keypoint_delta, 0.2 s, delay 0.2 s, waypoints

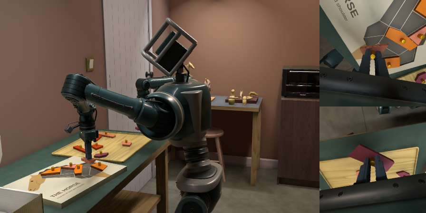R -89 454 1819, 1 100 0, -28 0 -96, 12. L -318 505 1467, 0 100 0, -42 0 91, 11. Base. Camera 616, 0 20 98, 100 2 0

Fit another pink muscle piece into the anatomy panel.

R500499499492501489508500510 L499519502506500489496500510 B500501501
